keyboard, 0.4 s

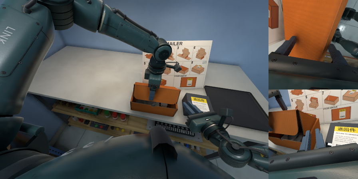R 245 386 258, -19 24 95, 98 -1 20, 14. L 91 370 336, 0 100 1, -21 1 -98, 94. Base. Camera 507, 0 74 68, 100 0 0

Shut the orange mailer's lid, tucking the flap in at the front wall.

L> d1 f6 w3 i3 l1 x15
